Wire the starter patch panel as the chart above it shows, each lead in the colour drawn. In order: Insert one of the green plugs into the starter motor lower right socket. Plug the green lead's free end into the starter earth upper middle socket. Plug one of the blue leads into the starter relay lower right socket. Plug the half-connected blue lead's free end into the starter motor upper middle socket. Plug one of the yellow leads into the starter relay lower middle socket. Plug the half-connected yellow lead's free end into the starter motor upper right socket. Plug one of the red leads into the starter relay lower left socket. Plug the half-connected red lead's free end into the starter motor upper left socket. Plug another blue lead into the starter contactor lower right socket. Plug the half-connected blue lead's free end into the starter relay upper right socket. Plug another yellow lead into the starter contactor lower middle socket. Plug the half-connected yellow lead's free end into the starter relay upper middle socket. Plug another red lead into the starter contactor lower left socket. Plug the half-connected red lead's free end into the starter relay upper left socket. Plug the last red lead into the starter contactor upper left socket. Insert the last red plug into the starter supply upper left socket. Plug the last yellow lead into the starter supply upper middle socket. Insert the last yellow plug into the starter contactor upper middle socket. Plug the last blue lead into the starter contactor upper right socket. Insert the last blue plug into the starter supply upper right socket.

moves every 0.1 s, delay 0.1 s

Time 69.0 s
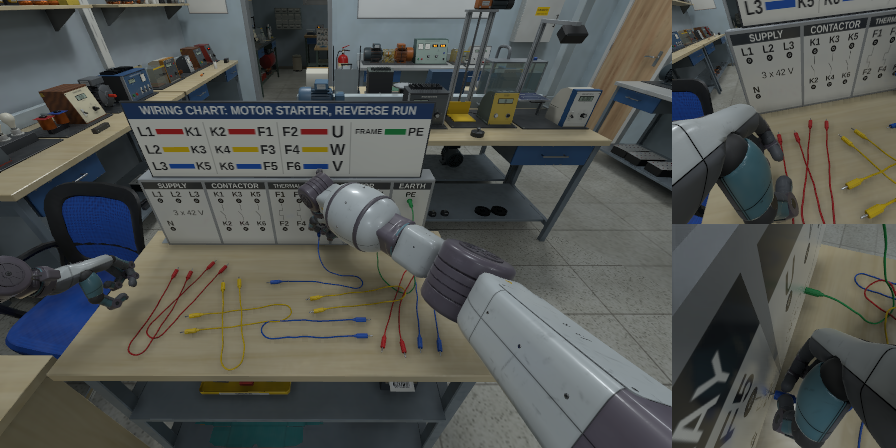C538 R483663440451579536585553500000t524543634i527570637m508556578e549595326 L359657367542591504509500400013t524465633i526418636m508446593e326552241 E500538

R500499505502501500500t505524486i505477484
R500499506503501500500
R500499507503502500500
R500500507t502519490i504483489
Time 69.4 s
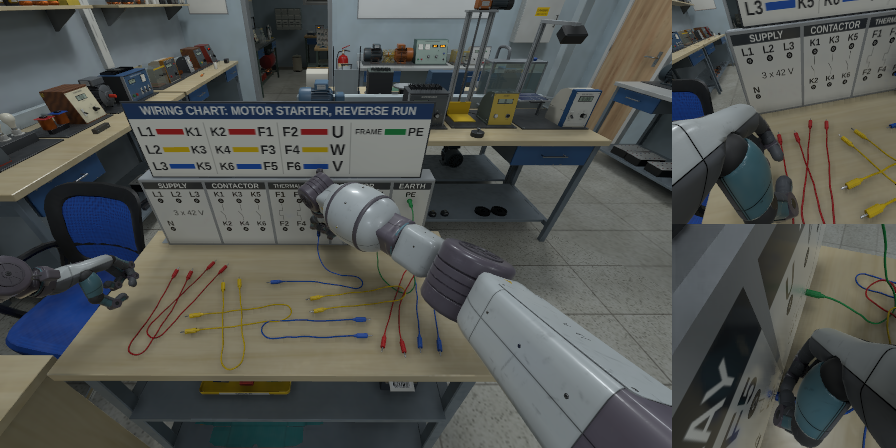C538 R483663442451578540585553500000t526548631i529563633m508556578e549595326 L359657367542591504509500400013t524465633i526418636m508446593e326552241 E500538

R500501505501501500500
R501499504
R500500500500500500500t502519489i504482489
R500500500t503520488
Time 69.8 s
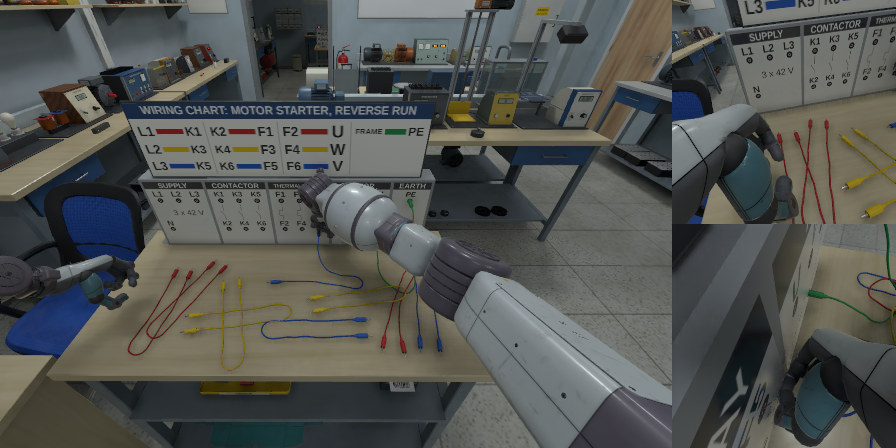C538 R483663443452578541585553499000t525549632i528563634m508556578e548595327 L359657367542591504509500400013t524465633i526418636m508446593e326552241 E500538

hold
Ri504483488
Ri504484488
Rt502519487 L500500500
Rt502515490i504489491m500499502
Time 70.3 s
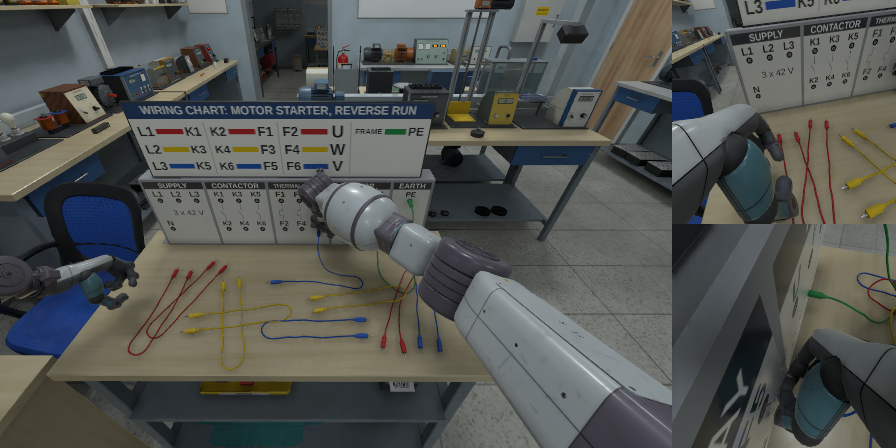C538 R483663443452578541585553499000t525549632i528563634m508556579e548595326 L359657367542591504509500400013t524465633i526418636m508446593e326552241 E500538

Rt500501496i501502497m500500502
Rt499488500i499517501m500497509
Rt498482502i498521503m500499507
Rt499485503i498517504m500500508
Rt499493501i498509502m500501507
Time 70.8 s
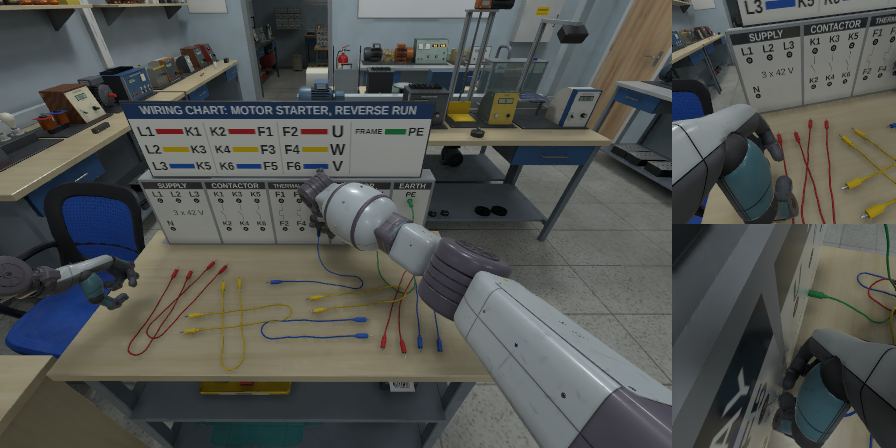C538 R483663443452578540585553499010t524537632i527580635m508554586e548595326 L359657367542591504509500400013t524465633i526418636m508446593e326552241 E500538

Ri499502500
Rt501501500i500499500
R500499499i500497500
R500500499t500502501i500497500
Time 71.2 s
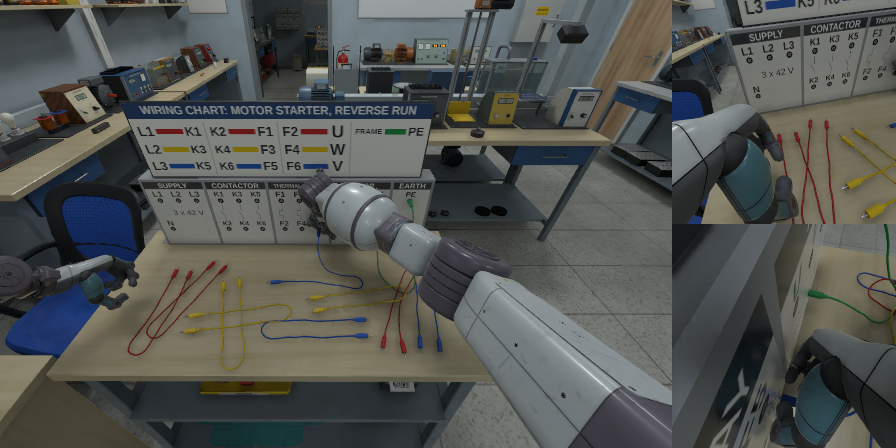C538 R483663443452578540585553499016t523533633i526584636m508555592e548595326 L359657367542591504509500400013t524465633i526418636m508446593e326552241 E500538

hold
Rt500501500
R499501497
R498503492t500501500i500499500
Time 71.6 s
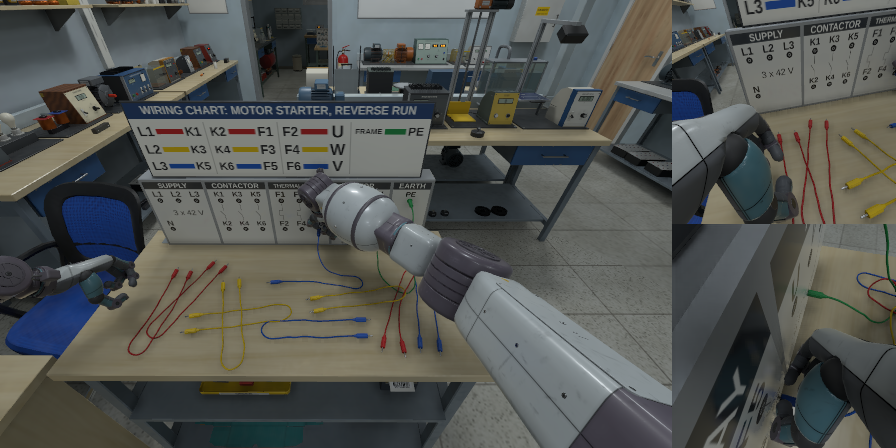C538 R483663443452578540585553499012t524535633i526581636m508555593e548595326 L359657367542591504509500400013t524465633i526418636m508446593e326552241 E500538

R498505489t500501500
R499505489
R499503492
hold
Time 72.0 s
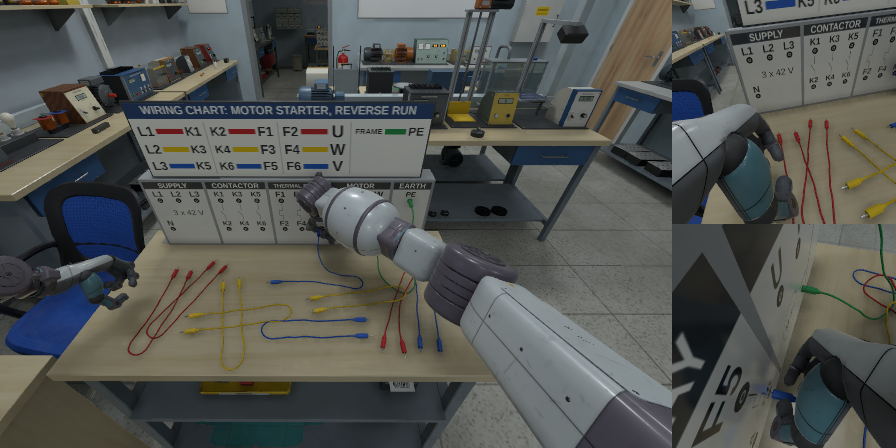C538 R482665438452578541585553499011t524536633i526581636m508555593e552598325 L359657367542591504509500400013t524465633i526418636m508446593e326552241 E500538

hold
hold
hold
Rt500501500i500497500
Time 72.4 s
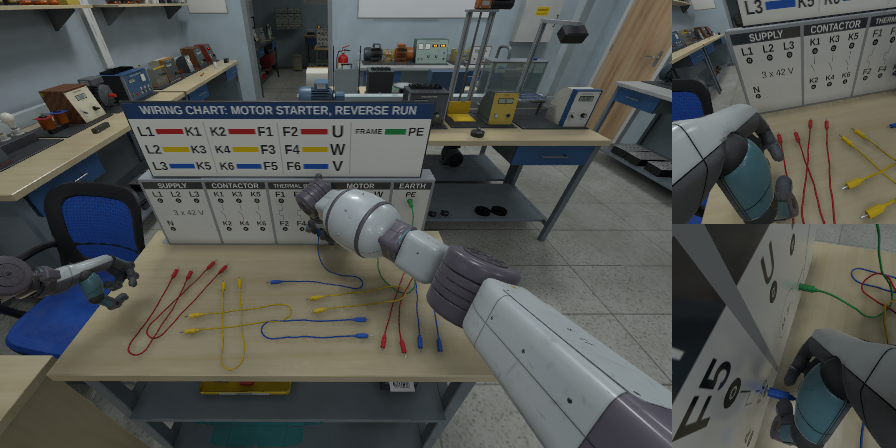C538 R482665438452578540585553499011t524536633i526581636m508555593e552598325 L359657367542591504509500400013t524465633i526418636m508446593e326552241 E500538

Rt500504500i501495500
Ri501495500
Ri501495500
Rt500502500i500495500
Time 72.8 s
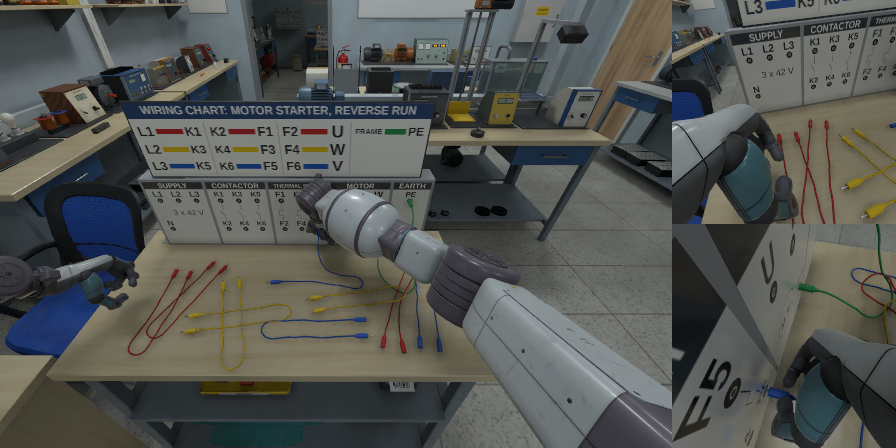C538 R482665438452578540585553499005t524540633i527575636m508555593e552598325 L359657367542591504509500400013t524465633i526418636m508446593e326552241 E500538

Rt500502500i500495500
Rt500503500i500495500
Rt500504500i501495500
Rt500501500i501495500
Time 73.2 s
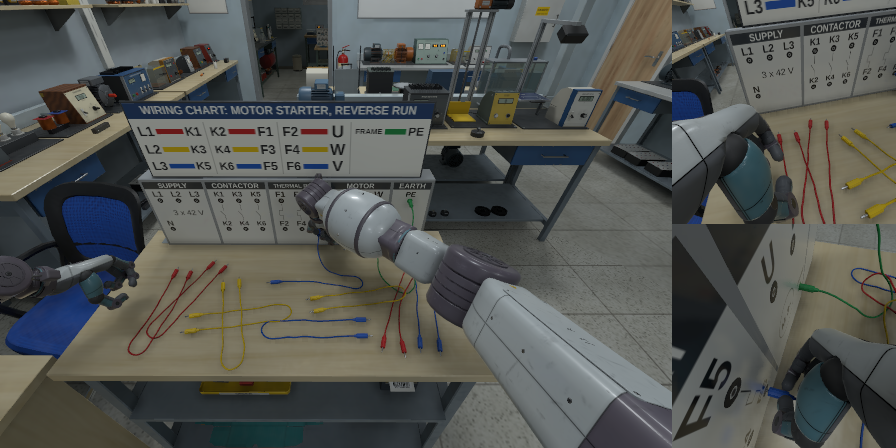C538 R482665438452578540585553499000t524542634i527570636m509555593e552598325 L359657367542591504509500400013t524465633i526418636m508446593e326552241 E500538

Rt501503498i501496497
Rm500500498
R500500500t501506498i501495497m500500497
Rm500500496
